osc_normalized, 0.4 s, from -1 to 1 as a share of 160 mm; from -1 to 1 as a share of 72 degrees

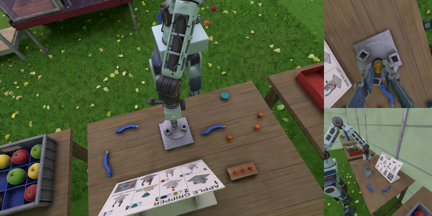R 471 -137 989, 1 0 -100, -99 15 -1, 23. Base. Camera 812 -188 1725, -51 2 -86, 24 96 -12

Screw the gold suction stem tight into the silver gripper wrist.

[-0.002, -0.005, 0.000, 0.004, 0.000, -0.621, 1.00, 0.000, 0.000, 0.000]
